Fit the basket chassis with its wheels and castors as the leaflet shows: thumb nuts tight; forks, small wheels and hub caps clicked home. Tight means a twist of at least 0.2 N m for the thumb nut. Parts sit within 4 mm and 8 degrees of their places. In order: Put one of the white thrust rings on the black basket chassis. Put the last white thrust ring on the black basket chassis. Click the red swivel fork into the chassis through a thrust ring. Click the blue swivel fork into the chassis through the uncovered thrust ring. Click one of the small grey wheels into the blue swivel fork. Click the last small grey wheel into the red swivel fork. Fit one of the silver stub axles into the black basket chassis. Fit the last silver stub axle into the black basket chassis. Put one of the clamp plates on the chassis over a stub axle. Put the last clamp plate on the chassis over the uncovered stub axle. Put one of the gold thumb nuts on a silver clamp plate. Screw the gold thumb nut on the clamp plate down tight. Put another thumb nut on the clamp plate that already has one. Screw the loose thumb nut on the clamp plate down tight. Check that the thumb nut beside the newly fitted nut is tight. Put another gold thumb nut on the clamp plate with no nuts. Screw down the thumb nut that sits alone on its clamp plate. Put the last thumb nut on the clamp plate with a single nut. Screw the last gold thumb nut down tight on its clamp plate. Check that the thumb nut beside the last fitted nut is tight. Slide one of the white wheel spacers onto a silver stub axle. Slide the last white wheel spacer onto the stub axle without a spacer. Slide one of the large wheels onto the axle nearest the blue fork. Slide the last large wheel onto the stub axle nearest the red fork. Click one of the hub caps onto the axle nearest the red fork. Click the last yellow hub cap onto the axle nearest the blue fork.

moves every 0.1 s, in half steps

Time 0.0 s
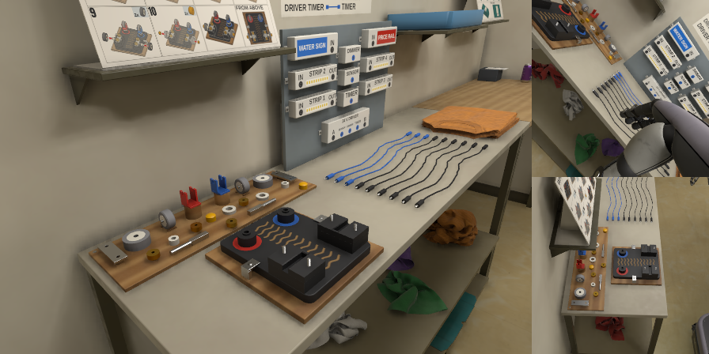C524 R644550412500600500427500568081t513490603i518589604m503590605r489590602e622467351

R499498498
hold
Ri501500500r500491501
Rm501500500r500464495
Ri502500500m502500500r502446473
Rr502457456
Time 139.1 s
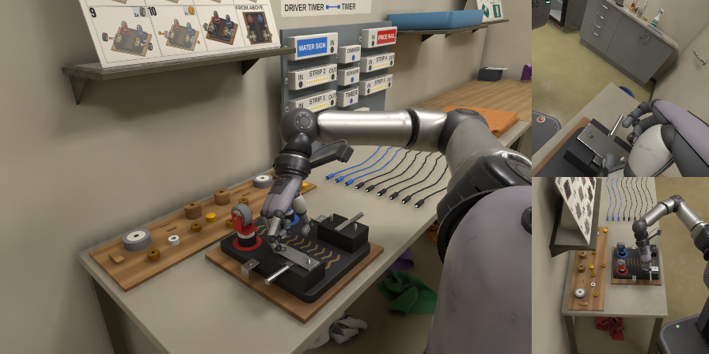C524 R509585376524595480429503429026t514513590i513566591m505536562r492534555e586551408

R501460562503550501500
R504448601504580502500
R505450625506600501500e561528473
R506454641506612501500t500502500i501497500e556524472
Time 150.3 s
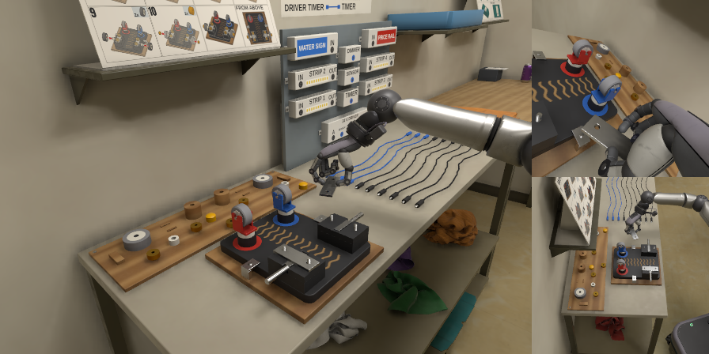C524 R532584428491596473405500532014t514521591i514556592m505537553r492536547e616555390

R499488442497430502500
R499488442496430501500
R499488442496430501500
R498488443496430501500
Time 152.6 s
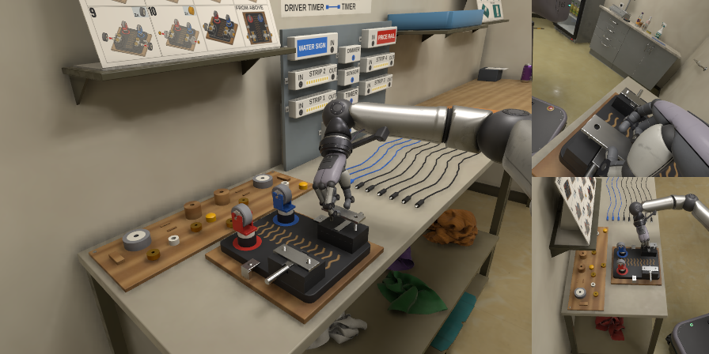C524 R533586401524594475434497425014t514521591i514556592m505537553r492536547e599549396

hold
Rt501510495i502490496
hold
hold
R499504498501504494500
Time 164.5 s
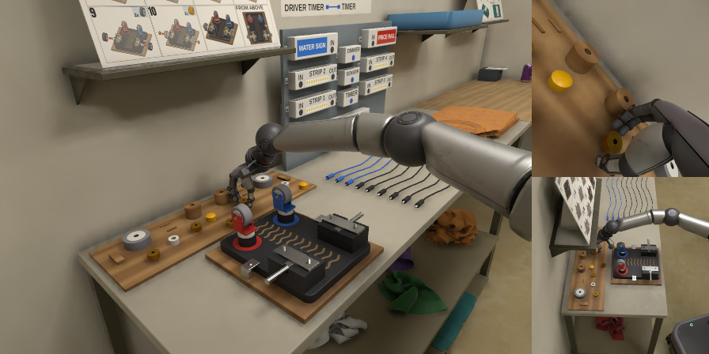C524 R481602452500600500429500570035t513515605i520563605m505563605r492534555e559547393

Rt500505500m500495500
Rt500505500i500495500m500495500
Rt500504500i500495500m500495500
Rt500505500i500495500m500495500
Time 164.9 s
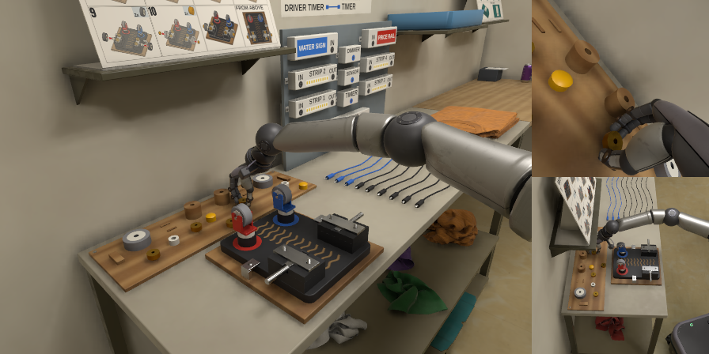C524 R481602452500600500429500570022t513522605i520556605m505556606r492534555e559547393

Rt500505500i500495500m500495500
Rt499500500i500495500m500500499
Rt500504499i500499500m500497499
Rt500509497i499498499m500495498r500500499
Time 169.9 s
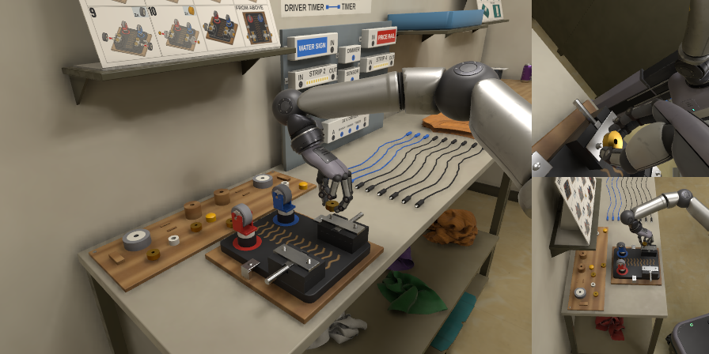C524 R529582406498600497571499430018t513524605i520554605m505555606r492536547e577529393

hold
hold
R499500498
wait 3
R499504498
R500512500
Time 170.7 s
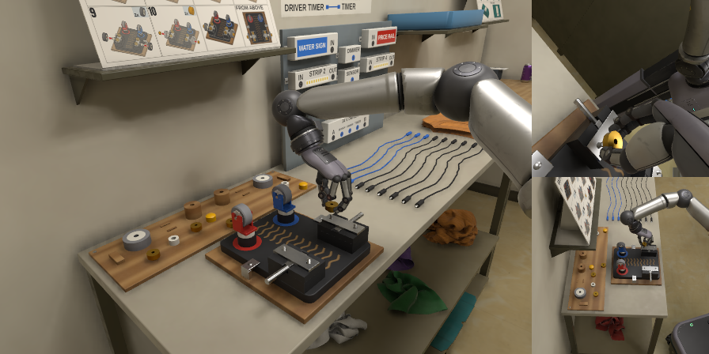C524 R529583406498600497571499430018t513524605i520554605m505555606r492536547e577529393

R500516500
R500516500
hold
R501506497
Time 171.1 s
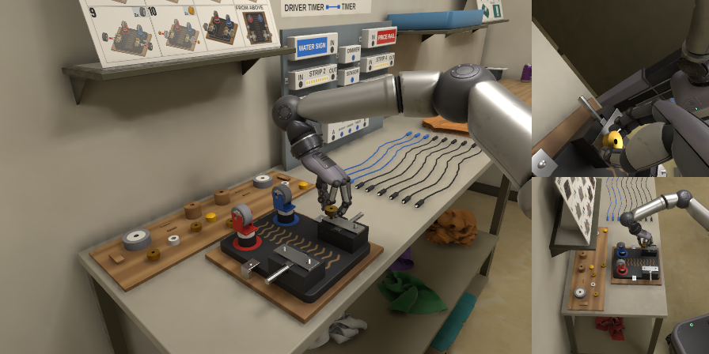C524 R529585406498600497571499430018t513524605i520554605m505555606r492536547e577530394

hold
hold
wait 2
R499500498
R499502498
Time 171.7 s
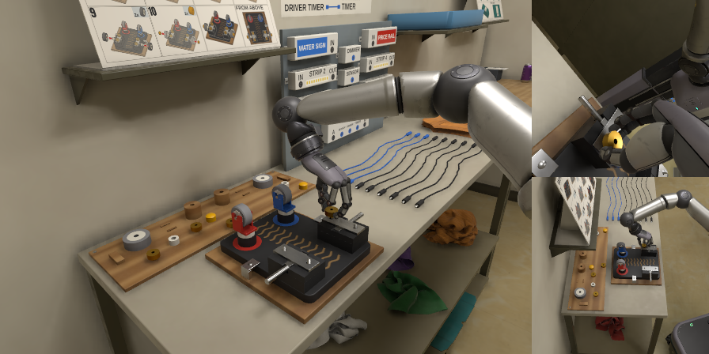C524 R529586406498600497571499430018t513524605i520554605m505555606r492536547e577530394

hold
hold
hold
R501500497501544502500
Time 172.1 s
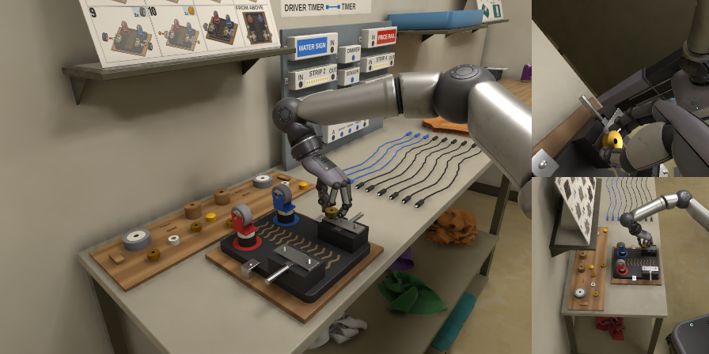C524 R529586406498600497571499430018t513524605i520554605m505555606r492536547e577530394

R502500496501590502500
R502500496501626502500
R502500496500642500500
R501500494499646498500
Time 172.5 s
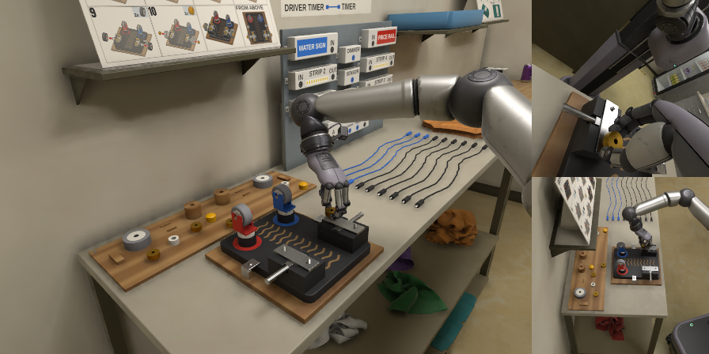C524 R529586406496600500525501403018t513524605i520553605m506555606r492536547e586533395

R499500496497648499500
R497500492498648501500
R495500493497650502500t503512496m499491496e611658478
R495500493498650504500e596656464
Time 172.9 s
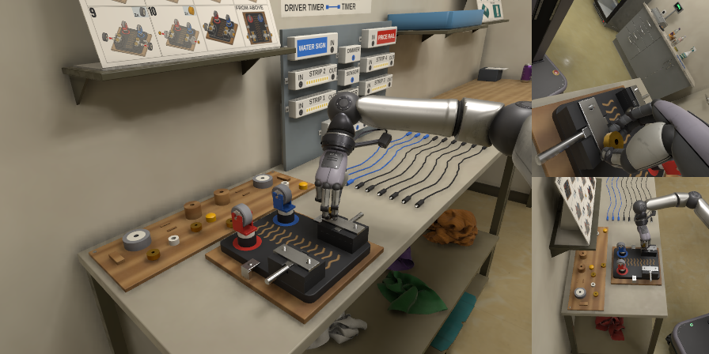C524 R529587406498600503449501414018t512524605i520553605m505555605r492536547e605549394

R497500495499652503500e581630455
R498498497501652502500t503514496m500494498
R497498499501652502500
R497498499502650503500e538548467
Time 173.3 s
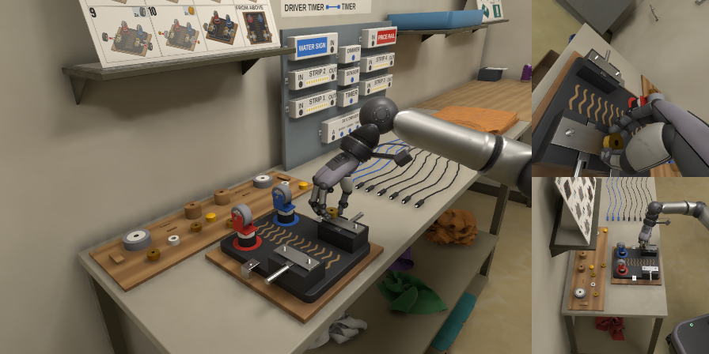C524 R529587405501600503403502478018t512523604i520552605m505554605r492536547e616566388

R497498499502650503500
R496498498502650503500
R496498498502650503500
R494498499502650503500
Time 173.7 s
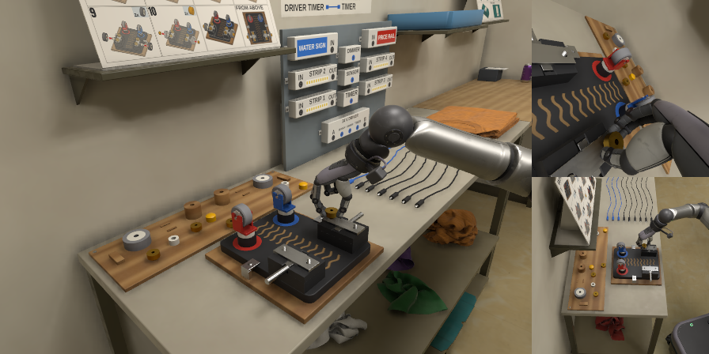C524 R528587405503600502411502546018t513524604i520553605m505555605r492536547e617567387

R496498501504650502500
R496498501504650502500
R498498501504644499500
R497498499504606499500
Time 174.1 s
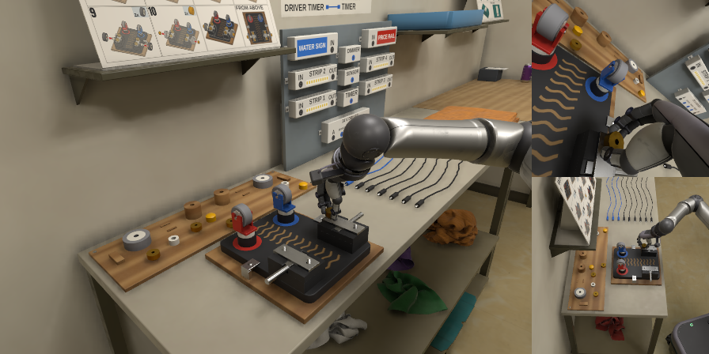C524 R528587406503600499480502598018t513524604i520553605m505555605r492536547e606551394

R499498498506564498500i499495499m500491497
R499498498
hold
hold
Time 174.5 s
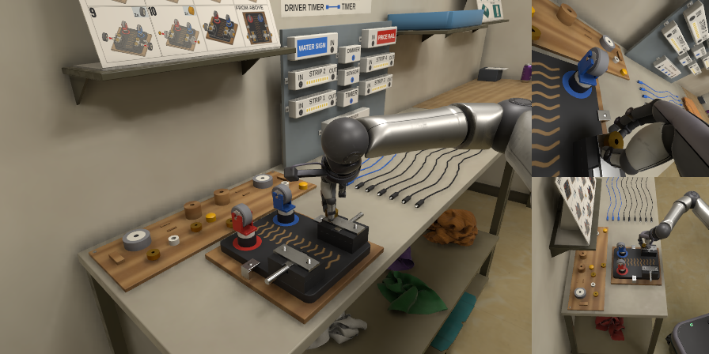C524 R528587406502600500508500600018t513524604i520553605m505555605r492536547e600544395

hold
hold
R501498497t502509498i499496499m500493498
R503498498500492500500t501503499i500499499m500498499
R503498498499454503500t500499500i500501500m500501500
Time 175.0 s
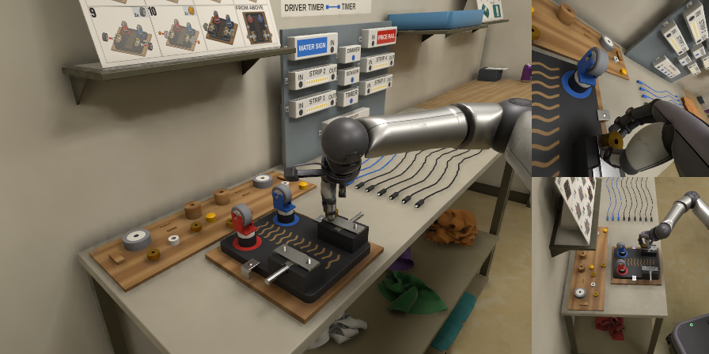C524 R528587406503600500508500600018t513524604i520554605m506556606r492536547e600544395

R503498498499412506500t500498500i500502500m500502500
R503498498499378506500t500497500i500503500m500503500
R502498499499360503500t499496500i500504500m500504500e587630450
R502498499501354502500
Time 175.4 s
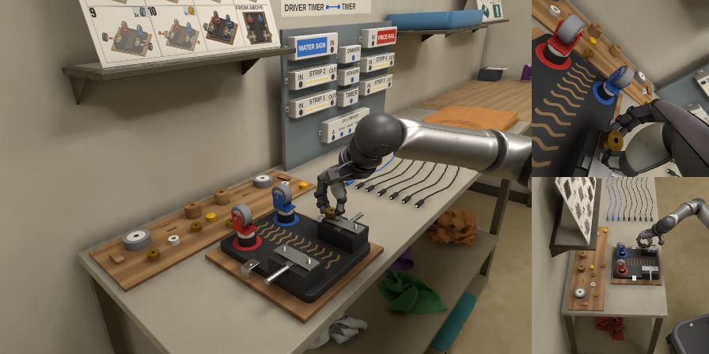C524 R528587406501600498447502585027t513520604i520558605m506560606r492536547e613560391

R499498498504352502500t500499500
R498498501504350502500i500502500r500499504
R498498501502350503500t500499500i500501500r500497505e506522491
R498496501502350503500m500499500r500498506
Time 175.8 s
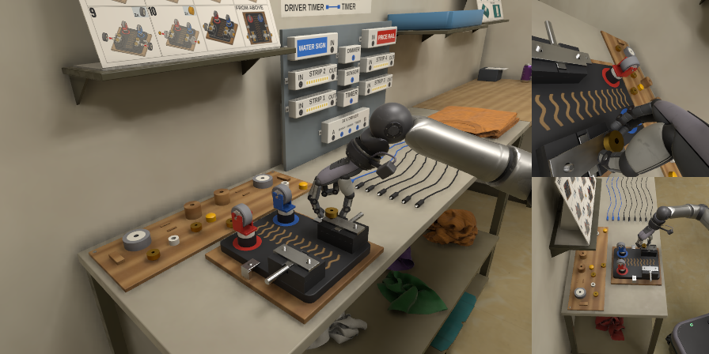C524 R529587405502600499405502530029t513519604i520560605m505561606r492535550e618569386

R498496501501350504500r500499504
R497496499501350504500r500500503
R497496499499350503500r500500502
R499496498499350503500
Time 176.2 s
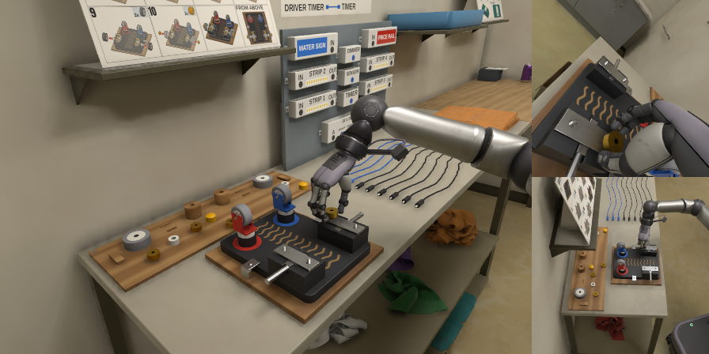C524 R529587406502600500417502444029t513518604i520560605m505560606r492534555e612561391

R499494498499352503500r500500501
R499494498499352503500
R497494499498352501500
R496496498498352501500
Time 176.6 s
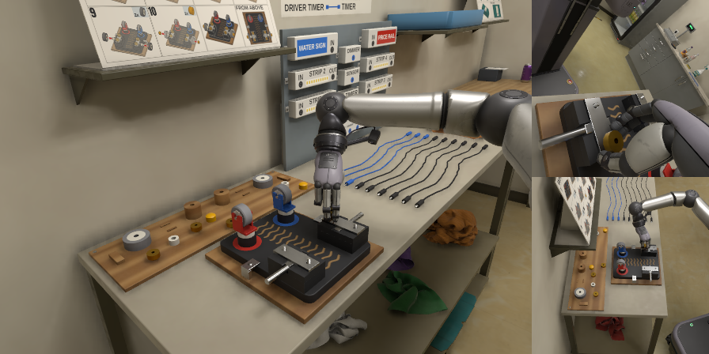C524 R529587406501600501483502402029t513518604i520560605m505560606r492534555e597541395

R495498496498350501500t500504500i500496500m500495500
R497498495497350499500i500495500m500494500
R498498497497358499500t500504500i500495500m500494500
R498498497497396499500t500504500i500495500m500499499
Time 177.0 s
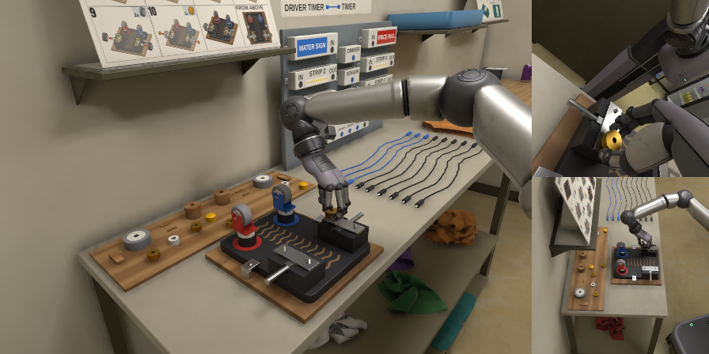C524 R528586406500600501557501418022t513522604i520556606m505555606r492534555e580532395

R499498498499446498500t499500500i500499500m500498499
R502498499500518500500t500504499i499496499m500496498r500500499
R500498500500578500500t500508498i499495498m500494498r500500497
R500498500500620500500
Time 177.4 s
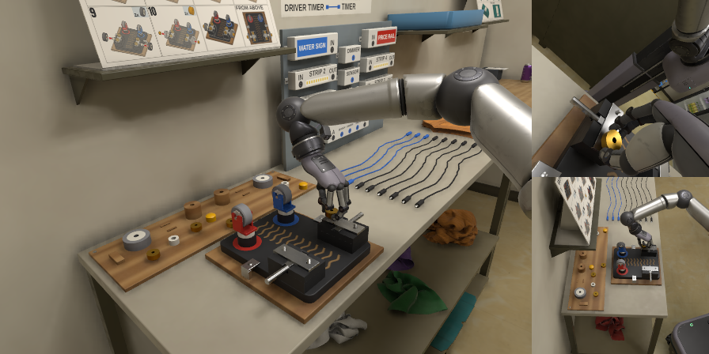C524 R528587406500600501557500418020t513523604i520555605m506555605r492534554e578531394

R499498498500638500500t501509498i499495499m500494498e591540509
R499498498498646501500t501510498i499494499m499493498r500500498
R501498497498650501500t502511497r500500498
R501498497498652501500t502512497i499493498m499492498r500500498
